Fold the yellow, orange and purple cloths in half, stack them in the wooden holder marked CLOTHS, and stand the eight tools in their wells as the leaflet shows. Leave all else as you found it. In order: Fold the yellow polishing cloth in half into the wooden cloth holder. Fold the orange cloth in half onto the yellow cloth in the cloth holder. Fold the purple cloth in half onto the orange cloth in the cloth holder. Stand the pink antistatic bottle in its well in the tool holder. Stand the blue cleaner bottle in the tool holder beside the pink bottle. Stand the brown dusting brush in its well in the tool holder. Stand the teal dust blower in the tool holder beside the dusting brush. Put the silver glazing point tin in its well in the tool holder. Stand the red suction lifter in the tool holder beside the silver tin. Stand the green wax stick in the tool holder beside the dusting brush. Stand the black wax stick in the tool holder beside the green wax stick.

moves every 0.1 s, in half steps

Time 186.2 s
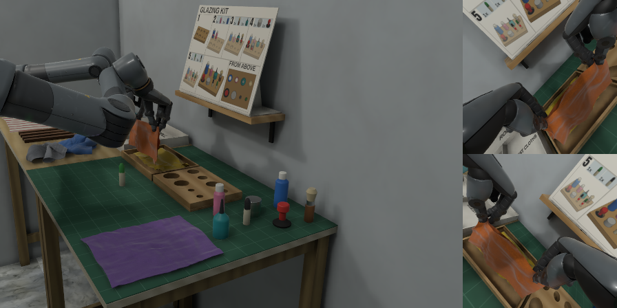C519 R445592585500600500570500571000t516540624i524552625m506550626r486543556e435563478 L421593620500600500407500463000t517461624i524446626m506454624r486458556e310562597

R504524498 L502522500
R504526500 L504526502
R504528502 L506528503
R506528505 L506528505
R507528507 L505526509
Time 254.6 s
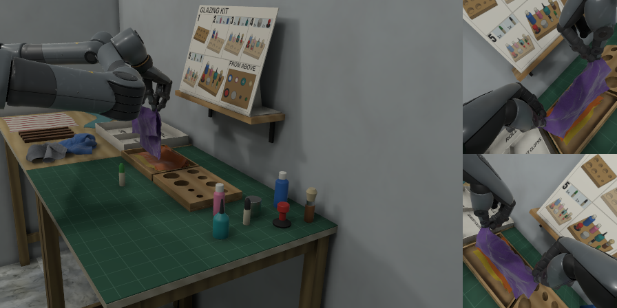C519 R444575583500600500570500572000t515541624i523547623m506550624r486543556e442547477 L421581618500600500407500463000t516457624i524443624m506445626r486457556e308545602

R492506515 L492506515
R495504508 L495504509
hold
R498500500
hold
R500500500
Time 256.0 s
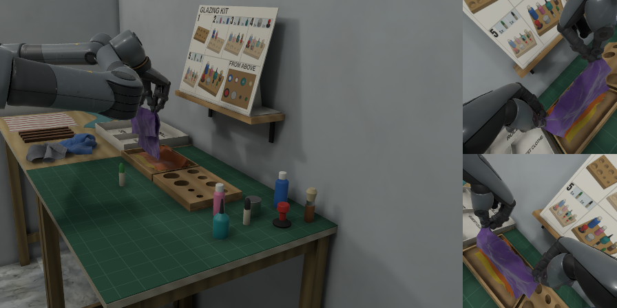C519 R443576586500600500570500572000t515541624i523547623m506550624r486543556e440548479 L420582620500600500407500463000t516457624i524443624m506445626r486457556e307545602

R498506500 L498508500
R498510500 L498512500
R498514500 L498516500
R496516502 L498518500e496500500
R496520502 L496522500e496500500
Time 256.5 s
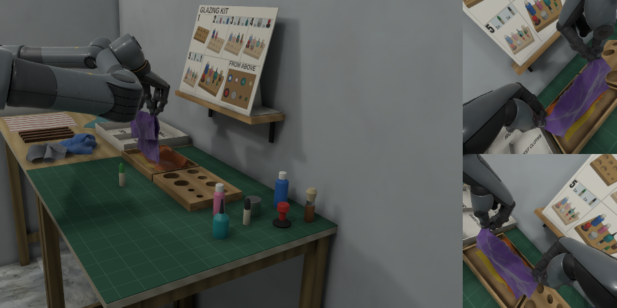C519 R442579586500600500570500572000t515541624i523547623m506550624r486543556e440549479 L419586620500600500407500463000t516457624i524443624m506445626r486457556e307545601

R498522500 L496524500
R498522500 L498526500
R498522500 L500522500
R500522502 L500518500
R502520502e500502500 L500516500
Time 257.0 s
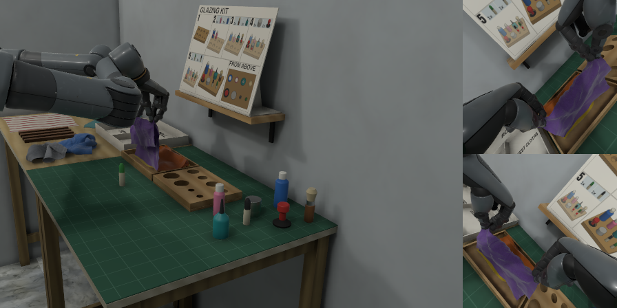C519 R442585586500600500570500572000t515541624i523547623m506550624r486543556e439552479 L419592620500600500407500463000t516457624i524443624m506445626r486457556e306547601

R506520503 L502514502
R511518505 L506512505
R517518510 L509512505
R519518512 L511510505
R519518512 L509510507
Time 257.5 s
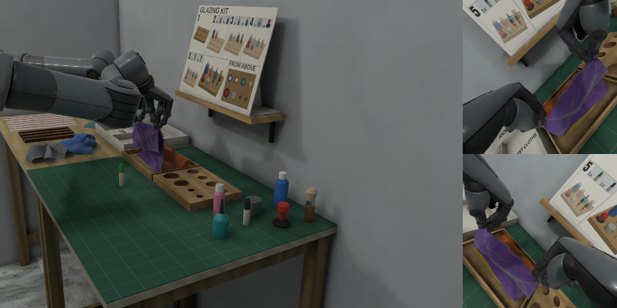C519 R445590588500600500570500572000t515541624i523547623m506550624r486543556e438553480 L421595621500600500407500463000t516457624i524443624m506445626r486457556e308550601

R519518512 L509508507
R519516512 L509506505
R519516512 L509504505
R519518514 L508504505
R521518514 L508506503
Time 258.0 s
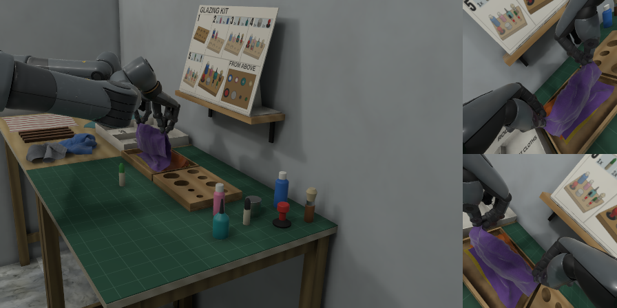C519 R451595592500600500570500572000t515541624i523547623m506550624r486543556e436553483 L423597623500600500407500463000t516457624i524443624m506445626r486457556e311551601

R519518514 L508506503
R517516512 L506504503
R515516510 L506504503
R511516507 L504504500
R504514502 L502506498
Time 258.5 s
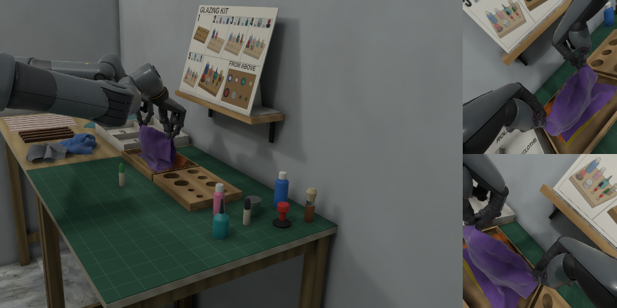C519 R455600595500600500570500572000t515541624i523547623m506550624r486543556e433554486 L425598624500600500407500463000t516457624i524443624m506445626r486457556e313553601

R494512495 L498506498
R485512488 L494506497
R480512484 L492504497
R478510483 L492506497
R479508486e509502487 L492506495
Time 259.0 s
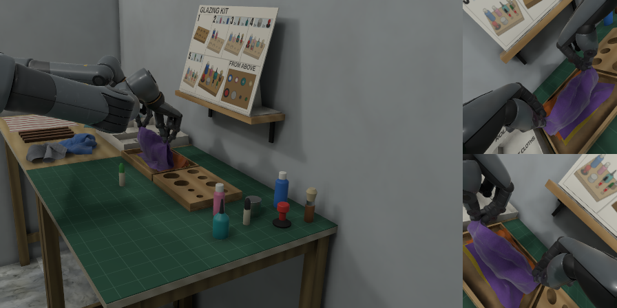C519 R451603592500600500570500572000t515541624i523547623m506550624r486543556e434557483 L424600623500600500407500463000t516457624i524443624m506445626r486457556e311553600

R483510490e507500491 L494504495
R489508491e505504492 L494504497
R489506493e501508494
R491504495 L496502498
R492502495 L496502498
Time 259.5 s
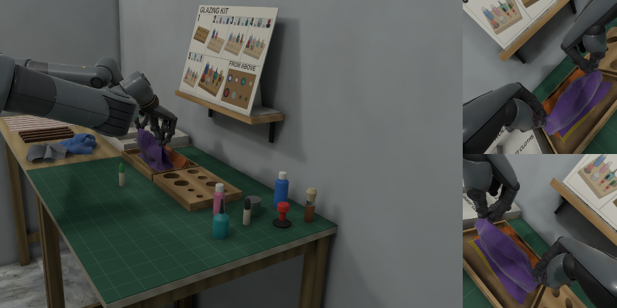C519 R448605590500600500570500572000t515541624i523547623m506550624r486543556e436558481 L422601623500600500407500463000t516457624i524443624m506445626r486457556e310553600

hold
hold
R500500500
hold
hold
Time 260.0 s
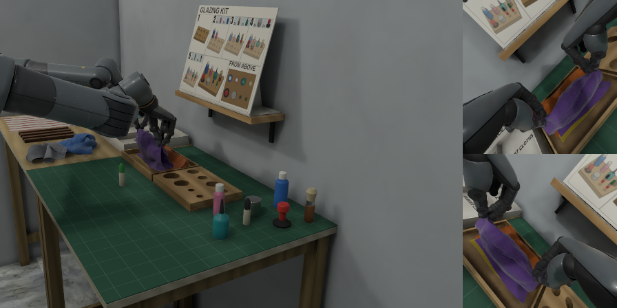C519 R447605590500600500570500572000t515541624i523547623m506550624r486543556e436558481 L422602623500600500407500463000t516457624i524443624m506445626r486457556e310553600

hold
hold
hold
hold
hold
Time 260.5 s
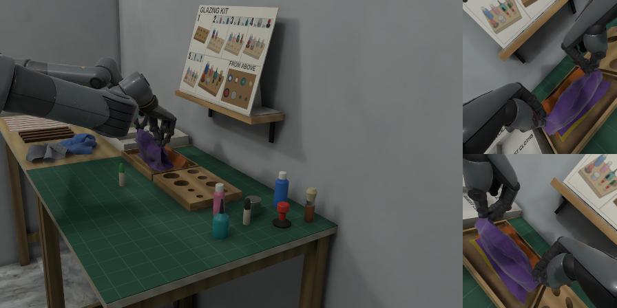C519 R447605590500600500570500572000t515541624i523547623m506550624r486543556e436558481 L422601623500600500407500463000t516457624i524443624m506445626r486457556e310553600

R496498496 L498498496
R495494491 L497496494
R491494489 L497496494
R489498489 L497500494
R489502491 L496506496
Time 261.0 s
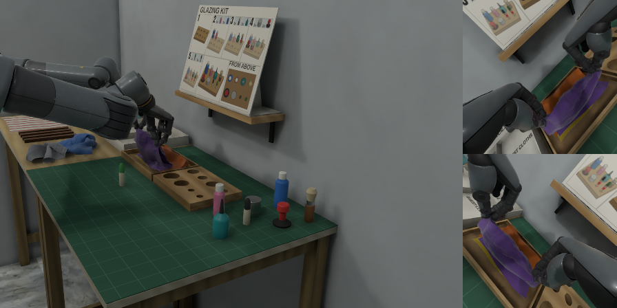C519 R445605587500600500570500572000t515541624i523547623m506550624r486543556e437559479 L421601621500600500407500463000t516457624i524443624m506445626r486457556e309553600

R491506493 L498508498
R494510497 L502510500
R500510500 L504510502
R502506500
hold
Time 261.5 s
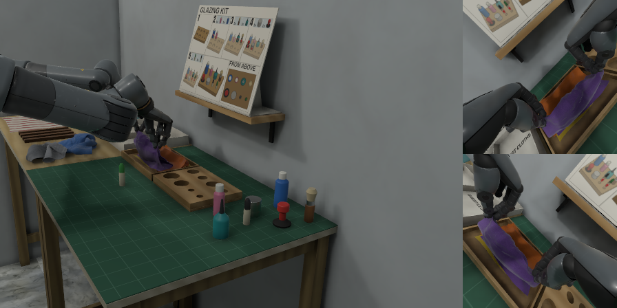C519 R445607587500600500570500572000t515541624i523547623m506550624r486543556e437560478 L422603621500600500407500463000t516457624i524443624m506445626r486457556e309554600

R500500500
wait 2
R498496500 L500496500
R496490498 L498492498
R494486495 L496488498
R492486495 L496488498
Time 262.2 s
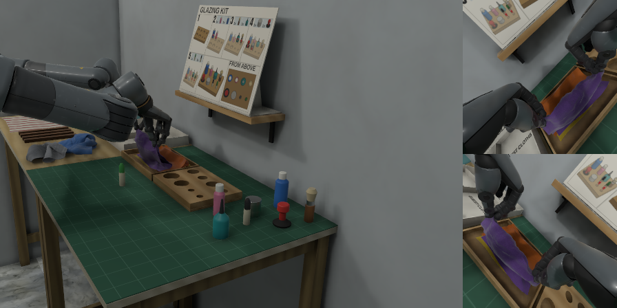C519 R444605586500600500570500572000t515541624i523547623m506550624r486543556e437560478 L421601621500600500407500463000t516457624i524443624m506445626r486457556e309553600

R494488495 L496490498
R496490498 L496492498
R498494498 L498494498
hold
hold
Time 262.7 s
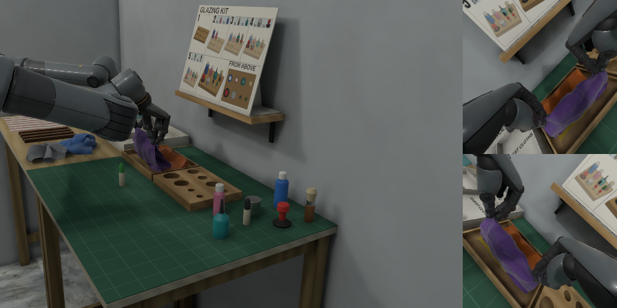C519 R443603586500600500570500572000t515541624i523547623m506550624r486543556e437559477 L421600621500600500407500463000t516457624i524443624m506445626r486457556e308552600

hold
hold
hold
hold
hold
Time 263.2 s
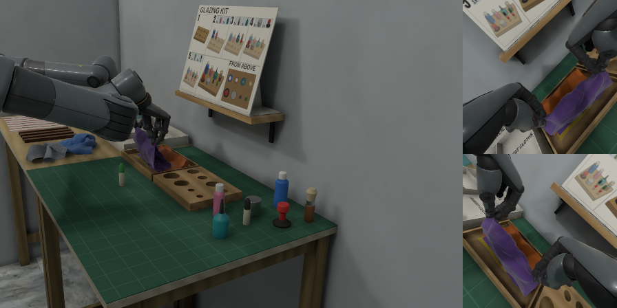C519 R443603586500600500570500572000t515541624i523547623m506550624r486543556e437559477 L421600621500600500407500463000t516457624i524443624m506445626r486457556e308552600

hold
hold
hold
hold
hold
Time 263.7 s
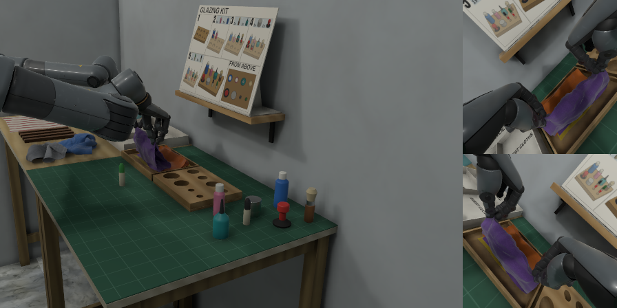C519 R443603586500600500570500572000t515541624i523547623m506550624r486543556e437559477 L421600621500600500407500463000t516457624i524443624m506445626r486457556e308552600

hold
R500502500 L500504500
R502506500502500496500 L500508500500500496500
R504510500507500493500 L502512502503500490500
R506510503509500491500 L506514505506500487500
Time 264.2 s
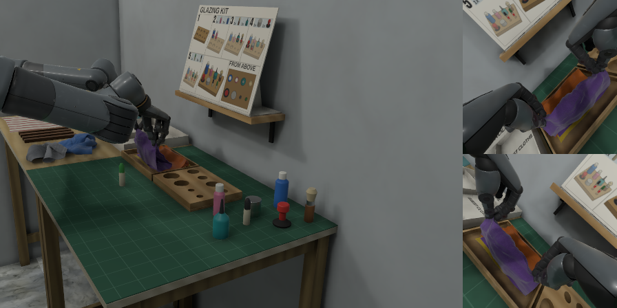C519 R444604586504600503570495571000t515541624i523547623m506550624r486543556e437560477 L421602621505600502407505463000t516457624i524443624m506445626r486457556e307553600

R508508505511498489500 L509510505506500485500
R509506505513500487500 L513508508506500485500
R511506507516500486500 L515506510508500483500
R513506508516500486500 L517506512508500481500
R515506508514500485500e503504492 L517506512506500481500
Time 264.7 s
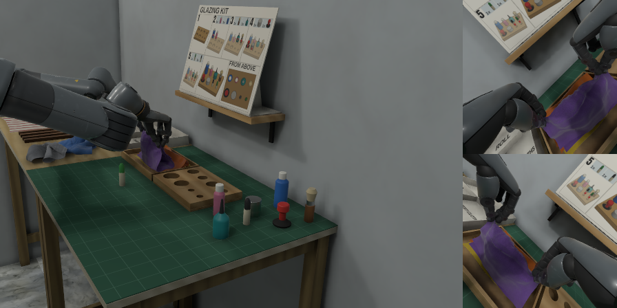C519 R447606589516597516568477570000t515541624i523547623m506550624r486543556e438564474 L426604624521598508410522464000t516457624i524443624m506445626r486457556e305558598

R513506508514500485500 L517508510506500481500
R513506509513500487500 L515512510508500481500
R513510508513500487500 L515512510508500483500
R515512508513500487500 L515512510508500483500
R513512508511500487500 L515512510506500485500
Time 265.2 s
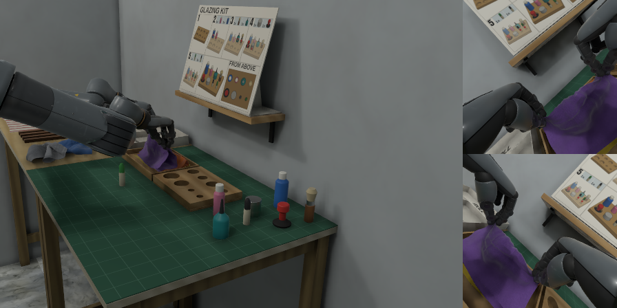C519 R451608591527592528564461566000t515541624i523547623m506550624r486543556e437566472 L431606627536592515415539466000t516457624i524443624m506445626r486457556e304568594

R509508505509500491500 L511512507503500488500
R504506502507500495500 L506506505503500492500
R502502500 L502502500
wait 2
R500500500
hold
L500500500
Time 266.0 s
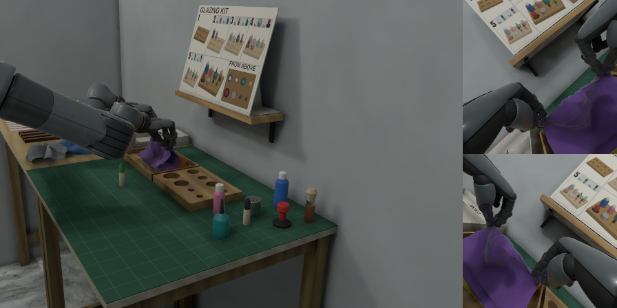C519 R453609592530590531563456565000t515541624i523547623m506550624r486543556e436568472 L432608628540590516416543466000t516457624i524443624m506445626r486457556e305572592

R502502502502500498500 L502502500500500498500
R506504505502500496500 L506506503503500494500
R511510505505500494500 L511510507503500492500
R513512508507500493500 L513512509503500492500
R513514508507500495500 L515514510503500490500
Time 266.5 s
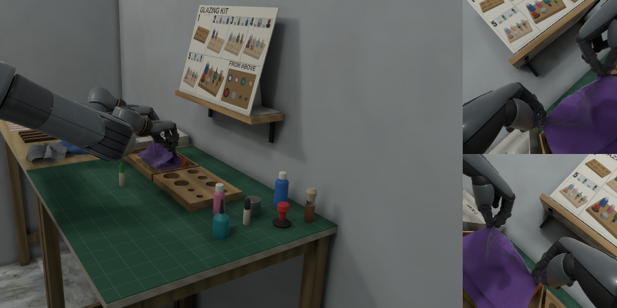C519 R455611594534588534561452563000t515541624i523547623m506550624r486543556e435569473 L434609630545588518419548467000t516457624i524443624m506445626r486457556e307576590

R513516508507500495500 L513516509503500492500
R513516506505500494500 L511518507503500494500
R511518505504500496500m500481488 L511518507503500494500
R509518507504500496500 L511520507503500494500
R509518505502500496500 L511518505502500496500
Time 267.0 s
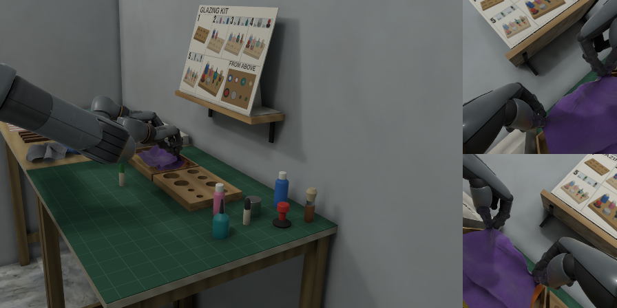C519 R458616596537585538559447561000t515541624i523547623m506550624r486543556e432572474 L438614632550585520422553468000t516457624i524443624m506445626r486457556e311582586

R506514505 L508514503
R504508502 L504510502
R502504500
hold
hold
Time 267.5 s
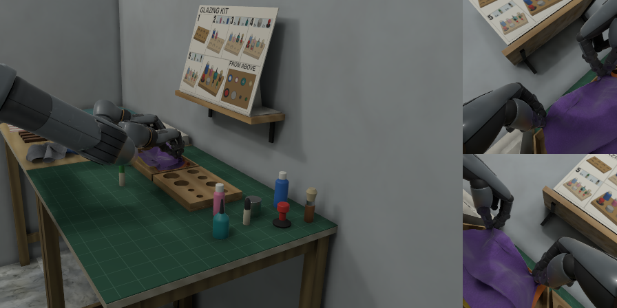C519 R459618596538584539559446560000t515541624i523547623m506550624r486543556e431572475 L439617633550584520422554469000t516457624i524443624m506445626r486457556e313583585

hold
Rt508539478i499483492m500482489 L500500500t507460477m500522487
Rt506527486i499492496m500490493r500499502 Lt505472486i499511495m500514492r500501502
Rt503503497i501509501m500507499r500499505 Lt502498496i500498499m500498497r500501505
Rt502485500i502520501m500518500r500498509 Lt501517500i501489501m500488499r500503508
Rt502481500i502519501m500519501r500499508 Lt501520499i501488501m500486499r500501506
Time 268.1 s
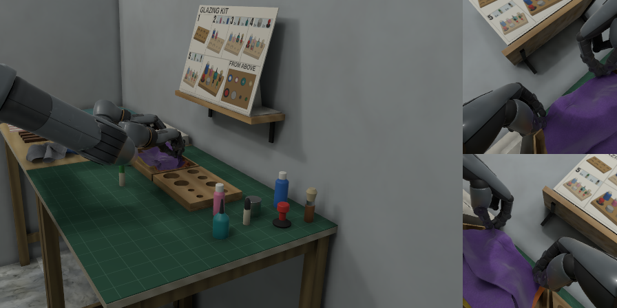C519 R459618596538584539559446560000t517541622i524554624m506556624r487541561e431572475 L439617633550584520422554469001t517458623i525440624m506442623r487458561e313583585

Rt501481501i501516500m500516501 Lt500520500i501489501m500487501r500501505
Rt500491500i501507500m500506500r500500503 Lt500509500i500496500m500495500r500501504
Rt500498500m500501500 Lt500502500
Rm500498500 Li500501500m500501500r500500501
R500498500 L500498500
hold
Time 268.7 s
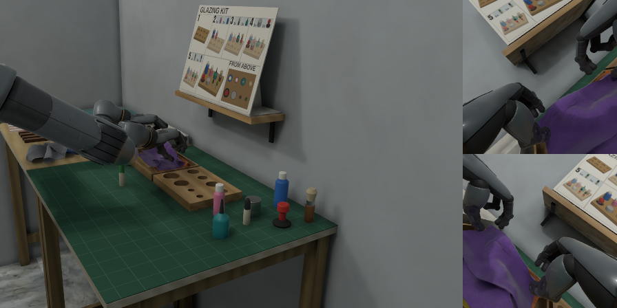C519 R459618597538584539559446560029t517524623i526569625m506569624r487541567e431572475 L439617633550584520422554469029t517476623i526431625m506431624r487460567e313583585

R500496500 L500496500
R500494500 L500494500
R500494500 L500494498
R498492498 L498492498
R498490498 L496490498
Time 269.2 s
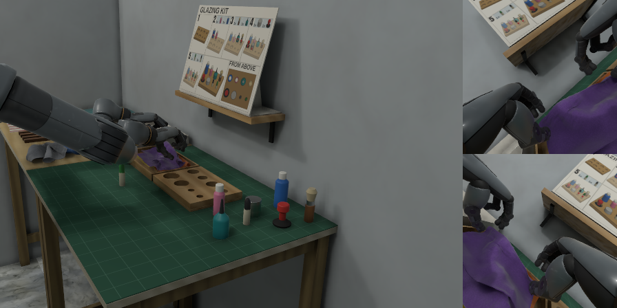C519 R459616596538584539559446560029t517524623i526569625m506569624r487541567e432572475 L439615633550584520422554469028t517476623i526431625m506431624r487460566e312583585

R496488498 L496488498
R494484495e509492495 L494486497
R492480495e511490493 L492480495
R491478495e511490493 L493476493
R491474493 L491474493
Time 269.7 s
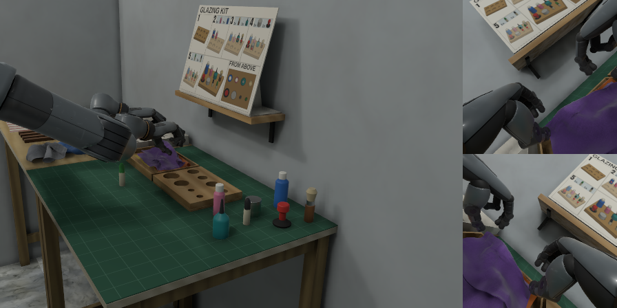C519 R457611595538584539558446560029t517524623i526569625m506569624r487541567e434570473 L437610632550584520422554469028t517476623i526431625m506431624r487460566e310581586

R491472493 L489474495
R491474493 L491474495
R492476495 L492474495
R494480497 L494480497
L498490498
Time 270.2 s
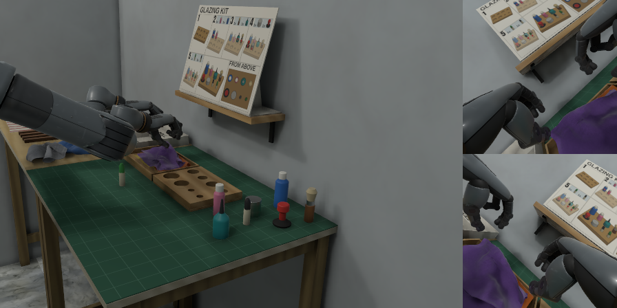C519 R455605594538584539559446560029t517524623i526569625m506569624r487541567e436569471 L435604630550584520422554469028t517476623i526431625m506431624r487460566e306578588

hold
R500500498
hold
hold
L498498498
R498500500 L496498498 B501500500
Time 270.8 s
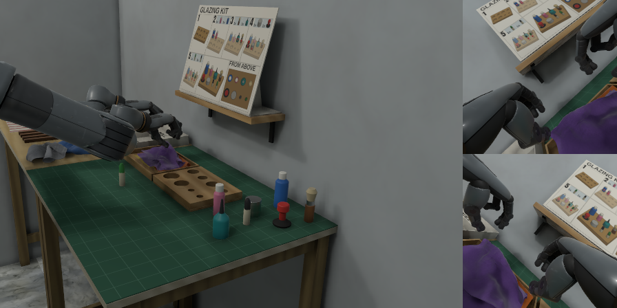C519 R455605594538584539559446560029t517524623i526569625m506569624r487541567e436569471 L435604630550584520422554469028t517476623i526431625m506431624r487460566e306578588

R494500497 L494500497 B503500500
R491500493 L491502495 B506500500
R489500491 L487502491 B508500500
R485500490 L485500488 B510500500
R481500488 L481498488e478496498 B511500500
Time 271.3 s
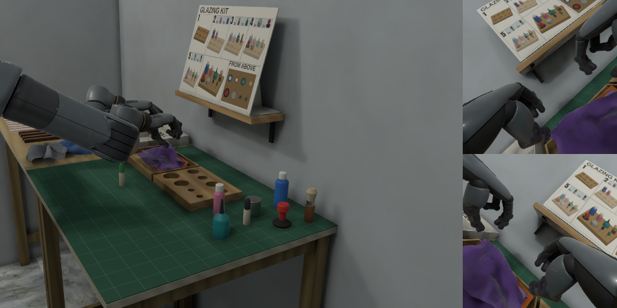C519 R455605594538584539559446560029t517524623i526569625m506569624r487541567e439570472 L435604630550584520422554469028t517476623i526431625m506431624r487460566e305578589

R477500485 L477500487e476496495 B513500500
R475500485 L478500483e475500493 B514500500
R476500483 L476502483 B515500500
R476502483e503502488 L476502483 B516500500
R476500483e503500490 L476500483 B516500500
